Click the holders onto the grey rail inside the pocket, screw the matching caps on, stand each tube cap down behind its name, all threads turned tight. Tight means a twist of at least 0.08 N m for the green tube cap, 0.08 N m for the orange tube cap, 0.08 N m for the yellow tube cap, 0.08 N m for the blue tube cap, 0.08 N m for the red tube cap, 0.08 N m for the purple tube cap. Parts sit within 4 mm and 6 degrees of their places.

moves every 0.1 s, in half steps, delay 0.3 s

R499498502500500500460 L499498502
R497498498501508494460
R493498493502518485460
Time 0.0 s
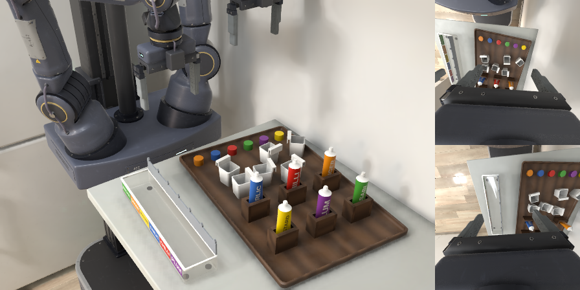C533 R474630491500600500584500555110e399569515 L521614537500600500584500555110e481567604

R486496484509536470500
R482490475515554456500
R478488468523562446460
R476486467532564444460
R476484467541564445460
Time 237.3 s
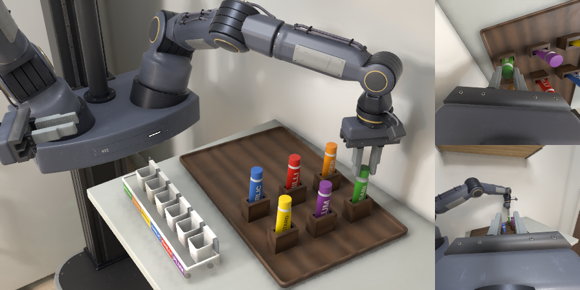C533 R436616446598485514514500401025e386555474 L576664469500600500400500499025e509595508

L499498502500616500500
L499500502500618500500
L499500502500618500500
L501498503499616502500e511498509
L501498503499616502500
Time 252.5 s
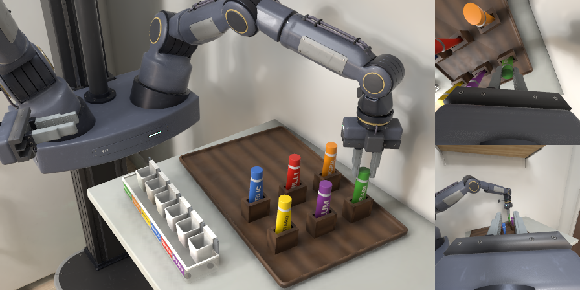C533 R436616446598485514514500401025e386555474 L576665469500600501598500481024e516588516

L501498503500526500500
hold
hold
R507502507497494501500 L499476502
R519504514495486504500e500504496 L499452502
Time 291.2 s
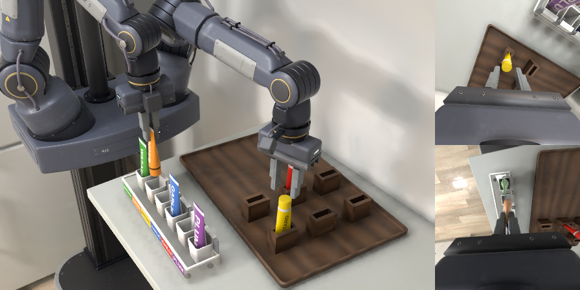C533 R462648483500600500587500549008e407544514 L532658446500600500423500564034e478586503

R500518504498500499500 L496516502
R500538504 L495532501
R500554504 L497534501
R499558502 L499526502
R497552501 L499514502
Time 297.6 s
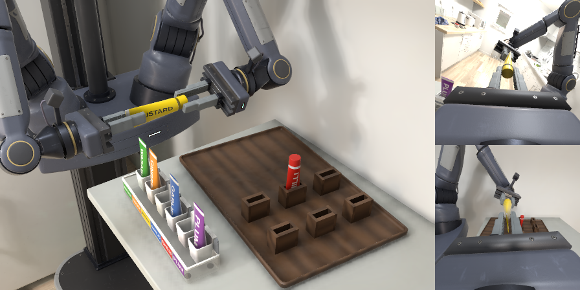C533 R463622462584499554554491416008e397558472 L480621474416500445449462577025e498556536

hold
hold
L499500502500500500509
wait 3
L505496508
L513494513
L531494521502500497500
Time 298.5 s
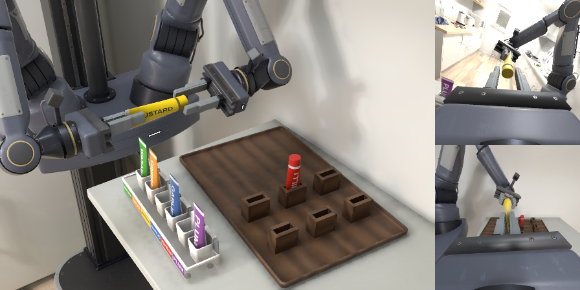C533 R463622462584499554554491416008e397558472 L480621473416500445449462577034e498556536

L551498528505500491500
R501502505493500500500 L563512527514500481500
R505506508481500505500 L568532518524500465500
R507514511460496511500 L568546511530500455500e483496497
R511522513436492517500 L566552507533500454500
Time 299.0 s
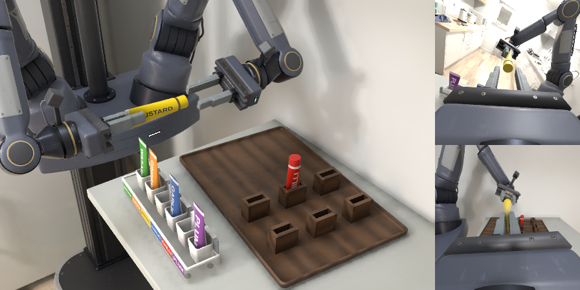C533 R463622462584499554554491416008e397558472 L488621478417505445448462576034e500556539

R511526516422486520500 L562554505534500453500
R511528516421482522500 L562550505534500453500
R509528515422474525500 L562548505531498453500
R509526515422468528500e497476559 L565550505532498452500e466510463
R509526512428462529500 L564550506533498454500e463516457
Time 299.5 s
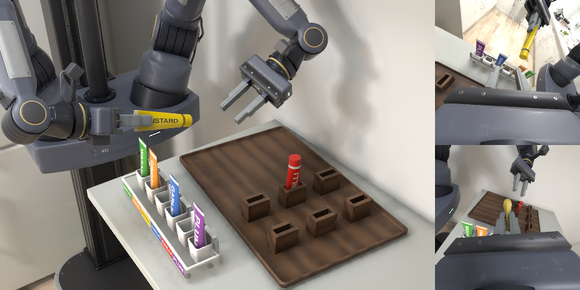C533 R465627466577537551563460434008e394551483 L506634480428552454433466566034e496554539

R506526513431456533500 L569548507534498453500e462522451
R504526512437454534500 L568546508532498452500e462526451
R504528512442450537500 L568544508532500452500e460532447
R503532511447446540500 L566540507530500455500e462538444
R503540511452444544500 L563538508529498457500
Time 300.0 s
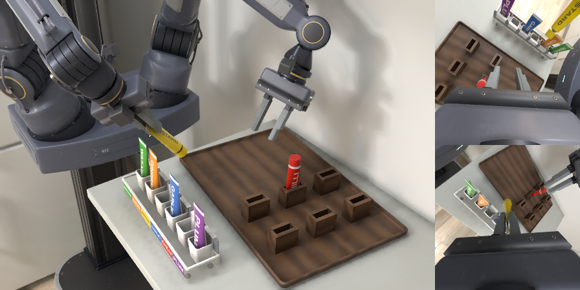C533 R468635469545584530589455493008e393545497 L524647481460588474420480556034e488557530

R502544508464454539500 L550530507522498464500
R499544506477470526500 L534520506516500474500
R498532503489486514500 L517510503508500486500
hold
R499502502
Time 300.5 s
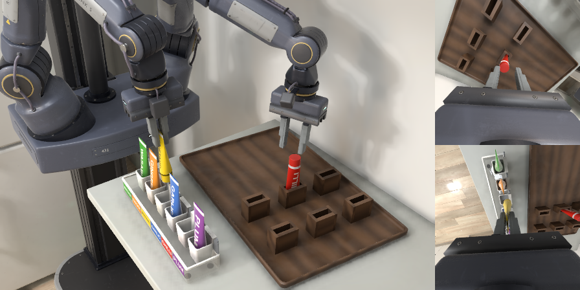C533 R469645471504600503589495546008e410545507 L540657482495600497415498553034e478567517

R496498502501500498500 L499498502
hold
hold
hold
R499518502 L497516501501500498500
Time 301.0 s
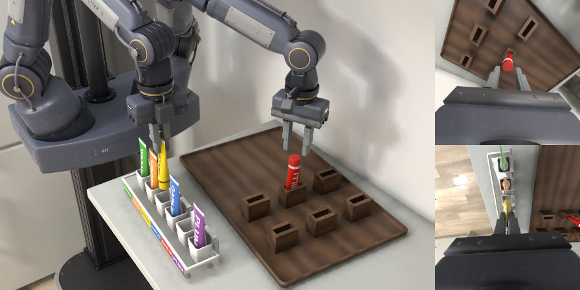C533 R469648471500600500587500549008e415547509 L542658483499600500415500553034e477569514

R499540502498500499500 L496532500
R499556502 L496536500
R499558502 L497526501
R497554501 L497514501
R499544502
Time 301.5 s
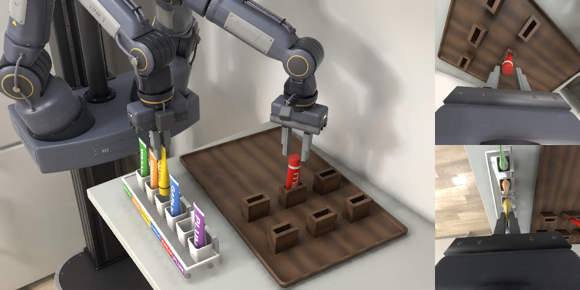C533 R469654471500600500587500549008e417548508 L541662482500600500415500553034e477570513

R499528502 L499498502
R499516502
R497506501
hold
hold
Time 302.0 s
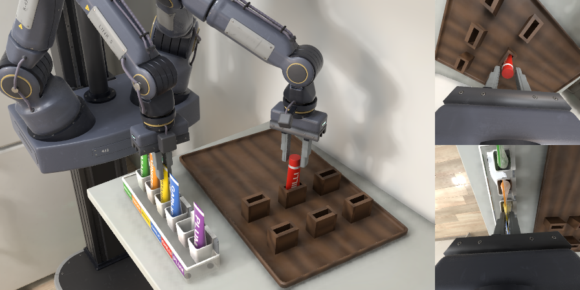C533 R469666471500600500587500549008e424551505 L541665482500600500415500553034e478572512

R496502502500500500518 L499498502500500500488
hold
hold
hold
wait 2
R499488502 L499488502
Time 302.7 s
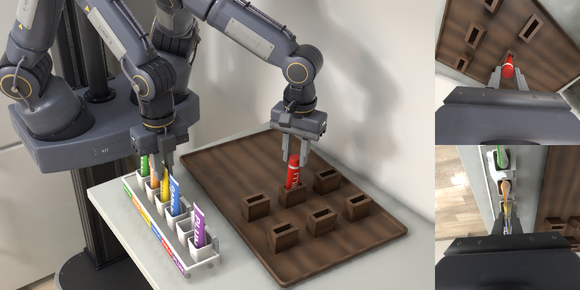C533 R469666471501600500587500549022e424552505 L541665482500600500415500553025e478572512

R499468502 L497470501
R498442499502504497500 L497446501
R495422497506512490500 L497424501
R490418494518524478500 L485410498495498509500e496468530
R486428489532540466500 L461406495486498522500e505458543
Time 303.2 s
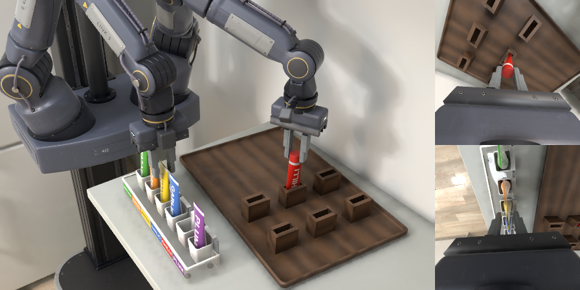C533 R469662471501600500587499549026e422551505 L541661482500600500415500553025e477570513

R482444484543550461500 L436420489475498537500e518454555
R480452483551554459500e422498459 L412436486467498550500
R480460483554552461500 L399454485462498559500
R481460481560548464500 L396464486461496563500
R480460483565544467500 L399470485461496563500
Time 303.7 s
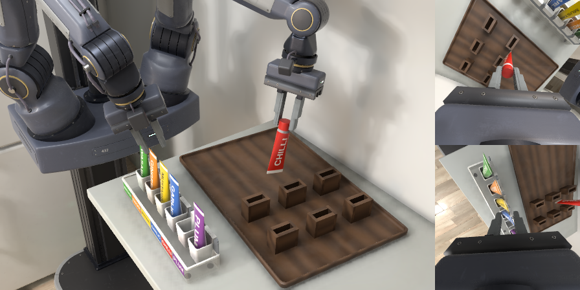C533 R466644468530593520593467515026e401545500 L532639480481597487415490552025e477560524

R479460480571540468500 L399472485461498563500e539488533
R478458479576534471500 L400470488461498563500e535496519
R476458478577528474500 L401468489463498561500e534504509
R473456479579522478500 L403468490463498561500e534512497
R472456481579516478500 L409468491465498561500e534520483
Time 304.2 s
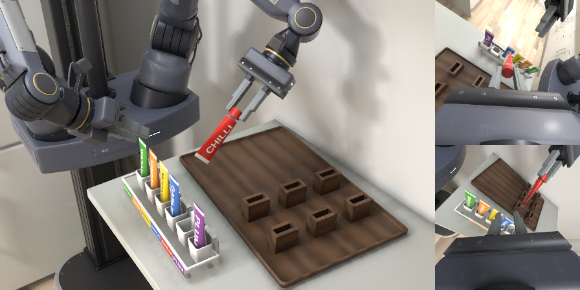C533 R460633463569557545572451452026e390547489 L505630476435563458427464559025e487552538

R477464484568508481500 L426472495470500552500e527522474
R482474487551504486500 L448480497477500538500
R490484494530500493500 L471490501488500520500
L488494504495500509500
L498498503
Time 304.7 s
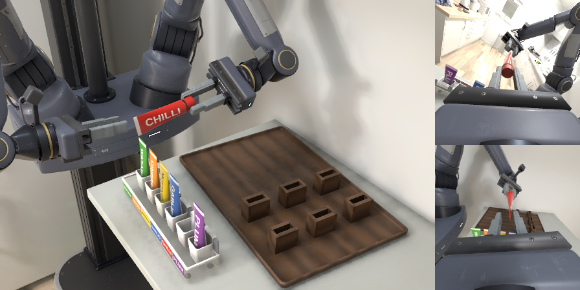C533 R454623457584507554555484418026e392556473 L482622474416507446450451571025e495555537

hold
hold
hold
R517500515500500500500
R534500525
R542500530
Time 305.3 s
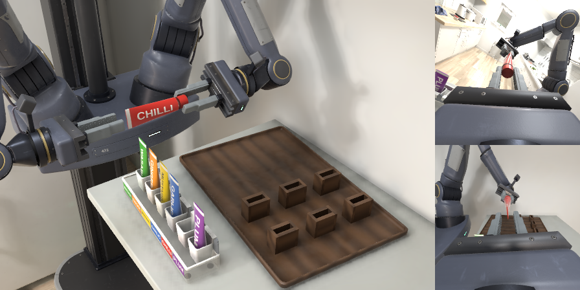C533 R453621456584500555554490417026e393559470 L480621474416500445452451573025e496557535

R537500527
R525498520
R516498512
R507498507
hold
